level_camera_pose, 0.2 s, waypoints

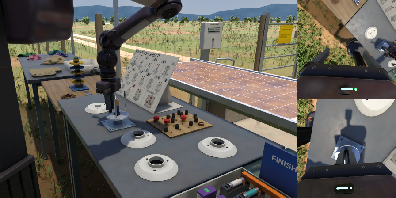R -170 364 987, 0 100 0, 50 0 87, 13. L -528 -4 1223, 0 100 0, 94 0 -34, 110. Base. Camera 440, 0 32 95, 100 0 0
R458591497500600500550500587013 L368499556500600500594500466110 B500500500

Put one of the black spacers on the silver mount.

R457591497500600500551500586024
